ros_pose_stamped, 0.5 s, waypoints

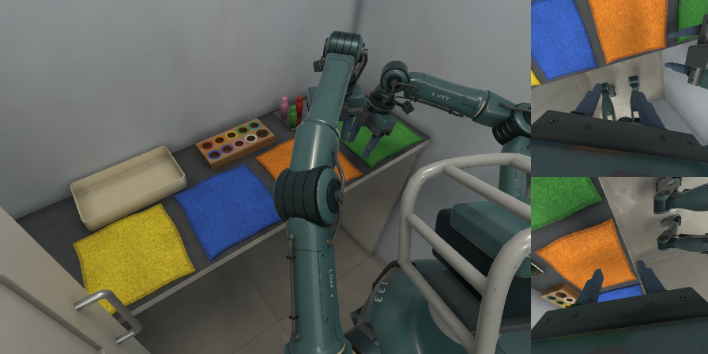R 484 -214 147, 3 26 -97, -100 9 0, 60. L 453 -69 271, 0 0 -100, -42 -91 0, 60. Base. Camera 14 339 781, 59 -32 -75, -49 -87 -2
right_pose: {position: {x: 0.4836, y: -0.2138, z: 0.1469}, orientation: {x: -0.668, y: 0.733, z: 0.086, w: 0.097}}
right_gripper: {position: 0.0600}
left_pose: {position: {x: 0.4530, y: -0.0685, z: 0.2707}, orientation: {x: -0.976, y: 0.216, z: -0.002, w: 0.001}}
left_gripper: {position: 0.0600}
base: {forward: 0.0000, left: 0.0000, turn_left: 0.000}

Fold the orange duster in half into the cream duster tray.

right_pose: {position: {x: 0.4839, y: -0.2137, z: 0.1466}, orientation: {x: -0.668, y: 0.733, z: 0.086, w: 0.097}}
left_pose: {position: {x: 0.4533, y: -0.0686, z: 0.2704}, orientation: {x: -0.976, y: 0.216, z: -0.002, w: 0.001}}
base: {forward: 0.0418, left: -0.0731, turn_left: 0.101}
